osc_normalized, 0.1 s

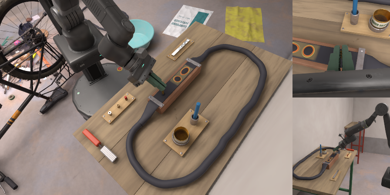R 672 114 904, 67 38 -64, 49 -87 0, 4. Camera 995 -108 1462, -48 23 -84, 57 82 -11

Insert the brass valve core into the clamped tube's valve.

[0.000, -0.002, -0.001, 0.007, -0.007, 0.000, 0.55]
